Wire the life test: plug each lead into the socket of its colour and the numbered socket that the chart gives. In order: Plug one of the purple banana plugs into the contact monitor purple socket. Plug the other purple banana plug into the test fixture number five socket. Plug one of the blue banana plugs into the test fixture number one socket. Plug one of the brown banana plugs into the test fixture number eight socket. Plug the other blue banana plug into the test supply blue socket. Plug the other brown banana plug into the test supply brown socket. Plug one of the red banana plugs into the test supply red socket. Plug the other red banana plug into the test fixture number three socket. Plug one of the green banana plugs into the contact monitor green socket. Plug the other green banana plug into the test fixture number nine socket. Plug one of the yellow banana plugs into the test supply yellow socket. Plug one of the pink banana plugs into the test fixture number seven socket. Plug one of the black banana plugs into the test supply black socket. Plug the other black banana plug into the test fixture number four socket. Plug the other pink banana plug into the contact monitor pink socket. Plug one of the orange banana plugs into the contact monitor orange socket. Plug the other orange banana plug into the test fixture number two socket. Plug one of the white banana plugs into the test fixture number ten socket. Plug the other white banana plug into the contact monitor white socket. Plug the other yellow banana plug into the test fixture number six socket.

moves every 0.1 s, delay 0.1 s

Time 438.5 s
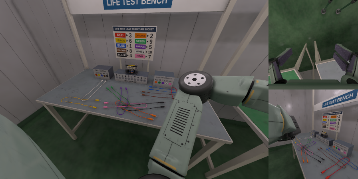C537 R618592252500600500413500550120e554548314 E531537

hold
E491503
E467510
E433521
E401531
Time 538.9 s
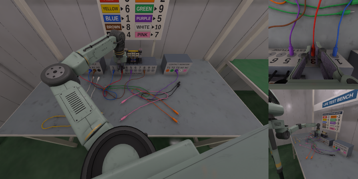C552 R477618386500600498400500498011e433564309 E482552

hold
hold
hold
R500499501502500500500
R500499500
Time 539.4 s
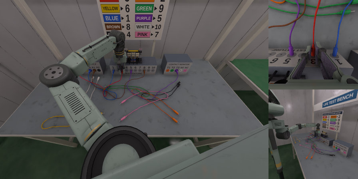C552 R477618386500600499400500498011e432564308 E482552

hold
hold
R500499500501500500512
R500499501
hold
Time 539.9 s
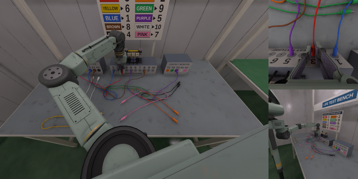C552 R477618386500600500400500498014e431564308 E482552

hold
hold
hold
hold
R500493494
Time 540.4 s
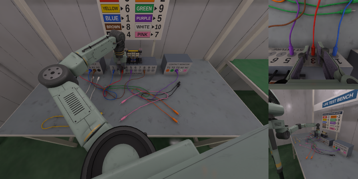C552 R477618386500600501400500498023e431564308 E482552

R500485488500501500513
R502477482500508500500
R505476478500519501500e493487488
R509484478500533501500e494493491
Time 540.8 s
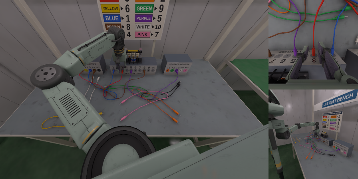C552 R478611380500600501400500506034e429562305 E482552

R512494481499546500500e495503495
R513501483499553500500e497508499
R514503484499553500500e497509499
R516503482500553500500e498509500
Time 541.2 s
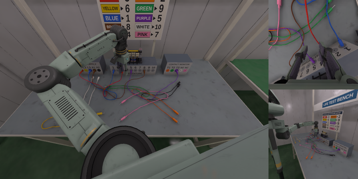C552 R484609371500600501434499575036e427562302 E482552

R518506479500551501500e498510500
R521513475500544501500e497512499
R524518472499535500500e497512499
R520517476499522500500
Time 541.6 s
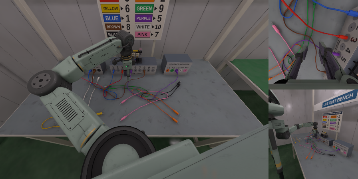C552 R491613362500600501488499599036e426565302 E482552

R513511484499511500500
R507506492
R503502497
hold
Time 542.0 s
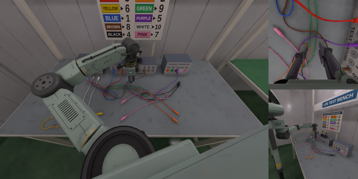C552 R496617356499600501503499600036e425569302 E482552

R500500500
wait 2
R499502500500503500503
R499505500500507500500
R499511499500511500500
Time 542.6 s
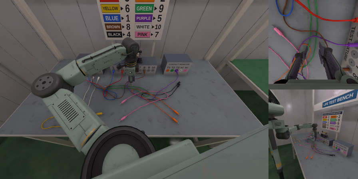C552 R496617356500600500505500600037e425569302 E482552

R499516499500514500500
R500520499500511500500
R500521499500506500500e499509499
R500519499e498505498
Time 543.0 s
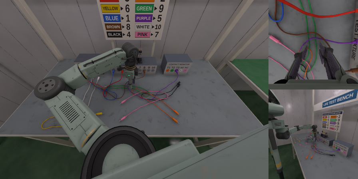C552 R496623356500600500522500598039e425574301 E482552

R500512500e500505500
R500505500e500503500
R500502500500500500461
hold
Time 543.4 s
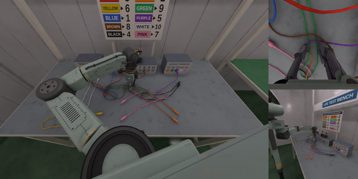C552 R496628356500600500524500597039e424575301 E482552

R500503500
R500503501
hold
hold
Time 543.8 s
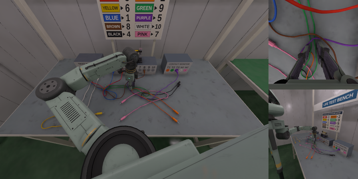C552 R496628356499600500524500597020e424575302 E482552

hold
hold
hold
R507499503
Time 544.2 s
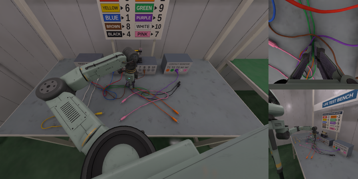C552 R496628356500600500524500597005e424575301 E482552

R516495505
R526493506501498500500
R532493507500496500500
R534496508500495499500e524493524
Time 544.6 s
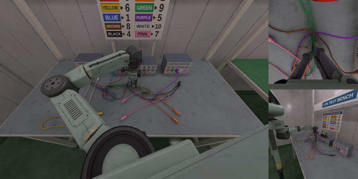C552 R504626358500600501522499598004e431574309 E482552

R534498509500493499500
R535499509500492500500
R534500508500493500500
R534500508501493499500
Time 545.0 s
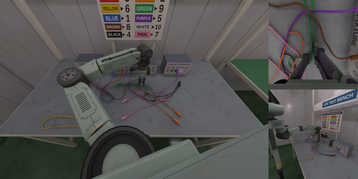C552 R519626362500600500512500599004e442573318 E482552

R534500507501493499500e527497518
R536500507500493500500e529496518
R535499507500494500500e530498517
R536500507500494500500e529498515
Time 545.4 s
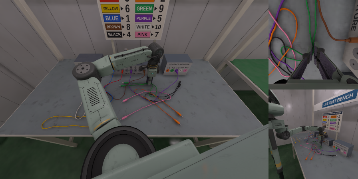C552 R533626365500600500502500600004e454572326 E482552

R535500507501494500500
R535500507501493499500
R535500507500493499500
R534502507500494500500
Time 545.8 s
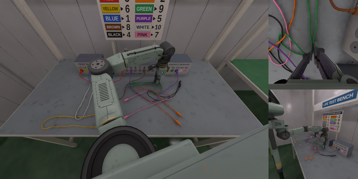C552 R548626368500600500492500600004e468572332 E482552

R534504507501495500500e533498509
R528507505501497500500
R519507504
R509505502500499499500
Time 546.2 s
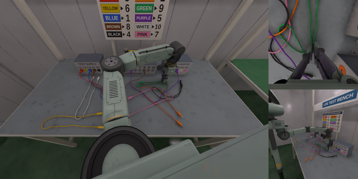C552 R560627370499600501487499599004e478571335 E482552

hold
R500501500
hold
hold
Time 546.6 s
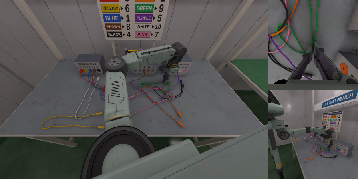C552 R563628371500600501486499599003e480572335 E482552

hold
hold
hold
hold
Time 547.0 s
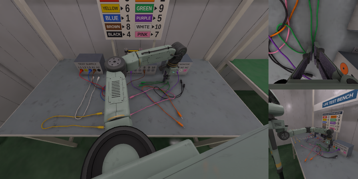C552 R563628371500600501486499599003e480572335 E482552

hold
hold
hold
hold
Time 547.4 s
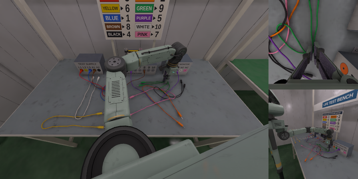C552 R563628371500600501486499599003e480572335 E482552

R500501500500500500521
hold
hold
hold
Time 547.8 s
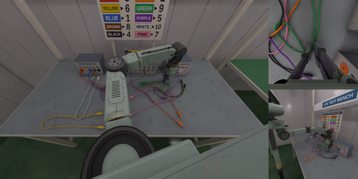C552 R563628371500600501486499599017e480572335 E482552

hold
hold
hold
hold
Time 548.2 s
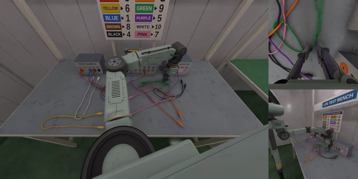C552 R563628371500600501486499599024e480572335 E482552

R500494499
R500484499499500500512
R499468500
R498457501500498500500e502477498
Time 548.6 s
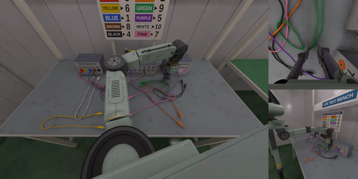C552 R563624371500600500486500599026e480571335 E482552

R495459500500489501500e501474497
R491471499500478501500e497482497
R485486500500466500500e488490496
R480496500500457500500e482494495
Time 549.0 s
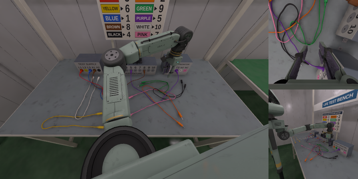C552 R559609371500600500457500590037e478562334 E482552

R478501500500451500500e479496494
R479501499500450500500e481495494
R478501499499449500500e481493493
R477501499499449500500e480493492
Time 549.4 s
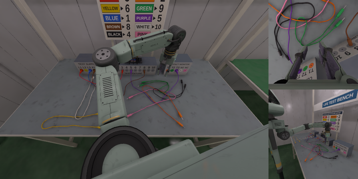C552 R551609370500600500412500547037e472560332 E482552

R477501500500449500500e481493492
R478500500500450500500e482494492
R478500500500450500500e482493491
R478501499500450500500e483491490
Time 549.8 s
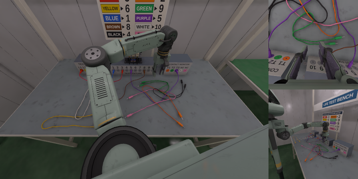C552 R540609370500600500406500465037e461556327 E482552

R478501499500450500500e483490489
R478501499500450500500e484490489
R479500500500450500500e485490489
R478500500500449500500e486490489
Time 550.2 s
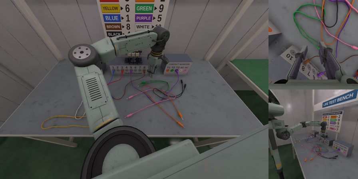C552 R532609370500600500446500416037e456553323 E482552

R479502499499453500500e486492489
R482504499500459500500e488492490
R488506500500471500500e492495493
R492507500500482500500
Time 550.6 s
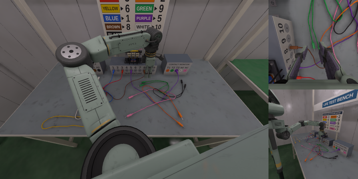C552 R524611370500600500508500400037e450550319 E482552

R496505500500492500500
hold
hold
hold
hold
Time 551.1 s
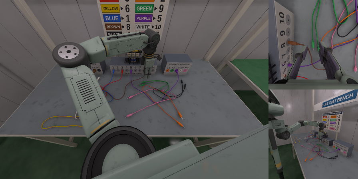C552 R522612370500600500519500402037e448549317 E482552

R501507501500499500482
R501515502500497500500
R500527502500496500500
R500535501500496500500
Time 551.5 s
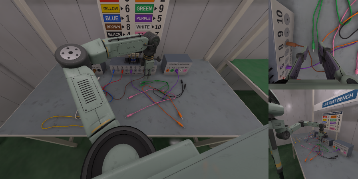C552 R523616370500600500522500402028e448551318 E482552

R500531501e500512504
R500521500
R500509500500500500500
R500502500500500500482
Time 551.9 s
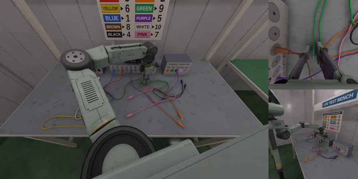C552 R522628370500600500525500403019e448556320 E482552

hold
R500500500
R500501500
hold
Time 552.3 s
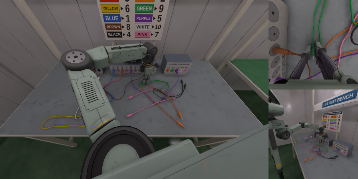C552 R522628370500600500525500403012e448556320 E482552

hold
hold
hold
R500492500
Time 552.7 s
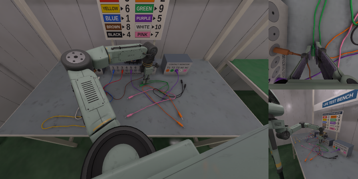C552 R522628370500600500525500403011e448556320 E482552

R501481500500501500500
R507468500500506500500
R515462500500513500500e512484502
R527471499499525500500e521489509
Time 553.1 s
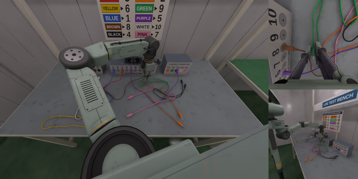C552 R524618370500600500519500402011e449553320 E482552

R537483499500535501500e529497515
R544493499500541501500e534506519
R546497499500543500500e535508518
R546498499500543499500e535508516
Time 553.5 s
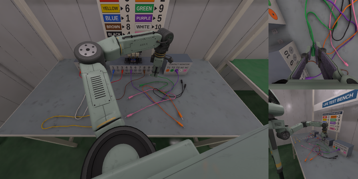C552 R543611370499600499460499409011e464552327 E482552

R546498499500544499500e537509515
R545498499501543500500e538508513
R545498499501543500500e539506510
R545499500500542500500e541506508
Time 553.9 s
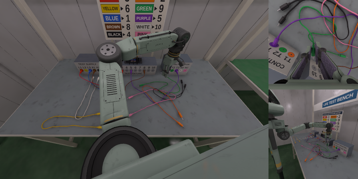C552 R563610370499600500412499452011e481556333 E482552

R542501504500540499500e541508507
R532509513501531499500e533511505
R522516521501521499500e528513504
R511518521500510500500
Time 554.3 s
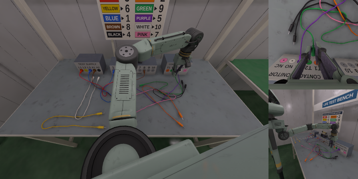C552 R577614375500600500400500497011e497560335 E482552

R503515517501504500500
R500509510
hold
hold
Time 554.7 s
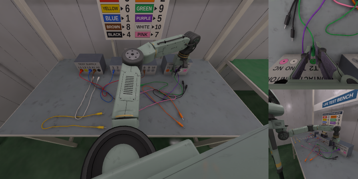C552 R578618379500600500400500501011e499563336 E482552

hold
hold
R499499501500499500500
R499498503
R499498504500499500500
